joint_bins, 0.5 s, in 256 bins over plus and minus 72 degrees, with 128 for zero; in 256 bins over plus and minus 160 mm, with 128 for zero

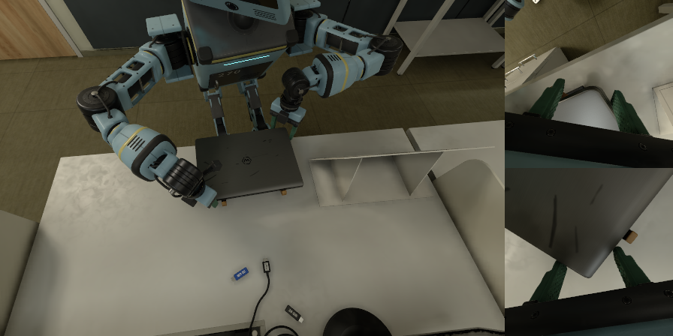R joints 137 44 -102 82 107 -88 88, 587 -277 74, -10 12 -99, 78 62 -1, 68. L joints 136 30 -94 124 90 -79 43, 423 61 72, 11 -12 -99, 79 62 1, 68. Torso joints 253. Base. Camera 887 -237 774, -44 18 -88, 33 94 2

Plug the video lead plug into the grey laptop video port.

128 128 129 121 128 126 122 157 129 132 129 134 129 127 129 158 128 128 128 128
